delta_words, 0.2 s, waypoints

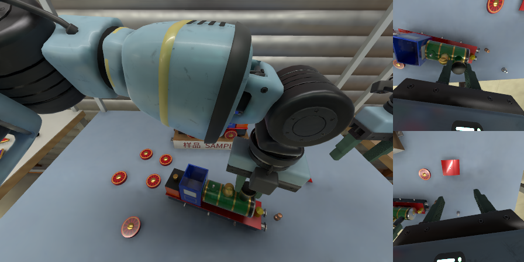R 375 269 204, -1 100 0, 100 1 -4, 70. L 111 295 134, -1 100 0, 94 1 -34, 30. Base. Camera 449, 0 68 73, 100 0 0

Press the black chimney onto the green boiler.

R right 1 away 1 tipaway 0 open 1 L down 4 tipaway 0 close 30 B500500500
